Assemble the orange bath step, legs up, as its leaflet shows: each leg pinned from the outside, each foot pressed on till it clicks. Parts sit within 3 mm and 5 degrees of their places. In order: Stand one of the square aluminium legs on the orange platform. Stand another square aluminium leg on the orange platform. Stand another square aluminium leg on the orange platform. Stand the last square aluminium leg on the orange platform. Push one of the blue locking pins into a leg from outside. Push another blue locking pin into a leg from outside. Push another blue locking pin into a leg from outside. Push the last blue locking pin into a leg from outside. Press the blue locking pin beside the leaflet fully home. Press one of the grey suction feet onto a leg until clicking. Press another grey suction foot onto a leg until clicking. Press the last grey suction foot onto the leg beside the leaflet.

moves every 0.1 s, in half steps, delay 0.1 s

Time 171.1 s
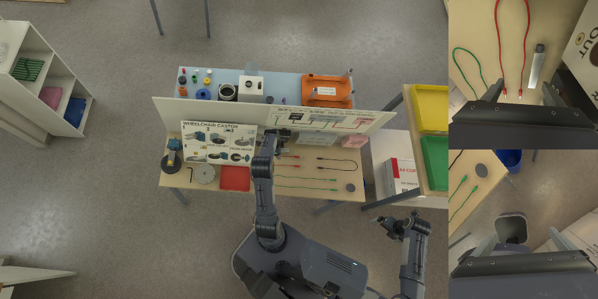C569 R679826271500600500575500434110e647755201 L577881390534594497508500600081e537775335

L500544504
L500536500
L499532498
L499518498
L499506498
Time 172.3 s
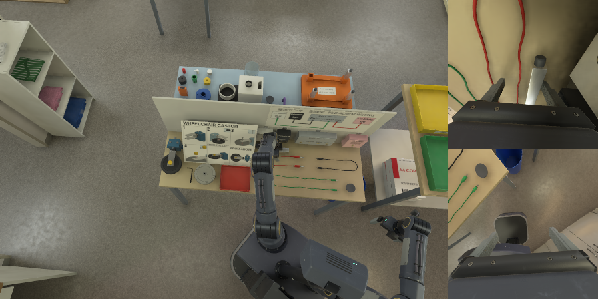C569 R679826271500600500575500434110e647755201 L577891391534594498508500600057e538780340

L501498497500500500460
L499498498500500500460
L499498498500500500460
L499498498500500500461
hold
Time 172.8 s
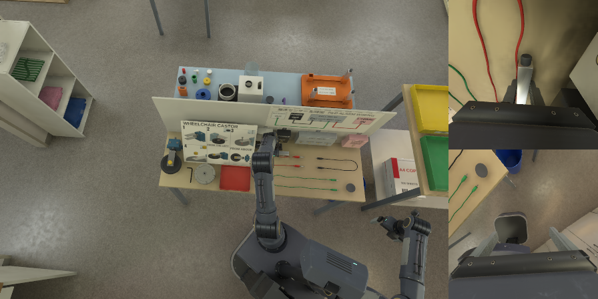C569 R679826271500600500575500434110e647755201 L577891391534594497508500600024e538780340

hold
hold
R500514518500500500462 L500474491
R501532542 L499448480
R500548563500502500500 L496428466
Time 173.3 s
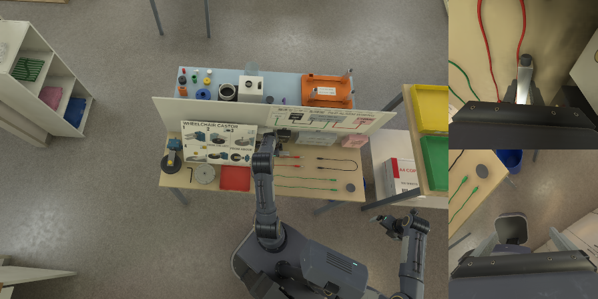C569 R679830277500600500575500434099e647755206 L577884388534594498508500600024e537777337

R499556574 L495420449
R499560579502502499500 L497418441502508499500
R501558578502502499500 L504426445503518501500
R502558580502502499500 L509444455504528503500
R501562582500502500500 L513460464505534502500
